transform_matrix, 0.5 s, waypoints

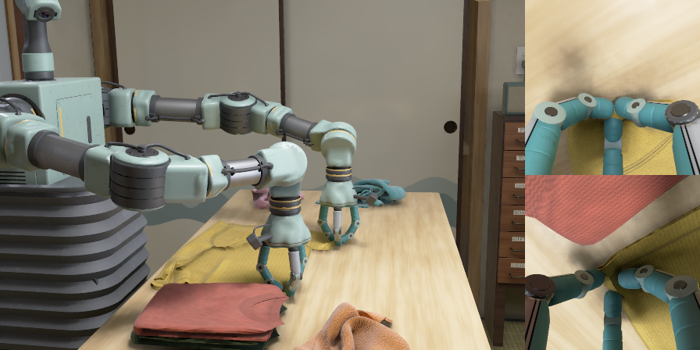R 591 -143 833, 0 0 -100, -50 87 0, 15, tips 0 -17 144, 13 7 143, -12 7 144. L 665 169 831, 0 0 -100, 2 -100 0, 3, tips 0 11 141, 7 -3 140, -9 -4 140. Base. Camera 784 -1279 1290, -20 96 -20, 98 20 -3
right matrix: -0.866 -0.500 -0.001 0.591 -0.500 0.866 0.003 -0.143 0.000 0.003 -1.000 0.833; gripper: 0.015; thumb: 0.000 -0.017 0.144; index: 0.013 0.007 0.143; middle: -0.012 0.007 0.144
left matrix: 1.000 0.018 -0.005 0.665 0.018 -1.000 0.000 0.169 -0.005 0.000 -1.000 0.831; gripper: 0.003; thumb: 0.000 0.011 0.141; index: 0.007 -0.003 0.140; middle: -0.009 -0.004 0.140
base: 0.000 0.000 0.000

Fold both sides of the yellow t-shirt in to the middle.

right matrix: -0.866 -0.500 0.001 0.591 -0.500 0.866 0.003 -0.143 -0.002 0.002 -1.000 0.831; gripper: 0.010; thumb: 0.000 -0.015 0.145; index: 0.011 0.007 0.145; middle: -0.010 0.006 0.144
left matrix: 1.000 0.018 -0.002 0.664 0.018 -1.000 -0.001 0.169 -0.002 0.001 -1.000 0.828; gripper: 0.011; thumb: 0.000 0.014 0.145; index: 0.012 -0.006 0.145; middle: -0.012 -0.007 0.144
